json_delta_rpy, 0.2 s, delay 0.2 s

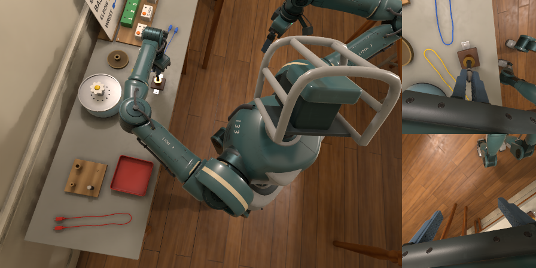R 232 -345 300, 0 0 -100, 0 100 0, 110. L 529 -22 117, 0 0 -100, -100 -7 0, 11. Base. Camera 117 338 1026, 10 -29 -95, -75 -65 12

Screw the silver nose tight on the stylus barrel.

{"left": {"position": {"x": 0.0, "y": 0.3, "z": -0.2}, "rotation": {"roll": 0.0, "pitch": 0.1, "yaw": -24.1}, "grip": 0.00}}
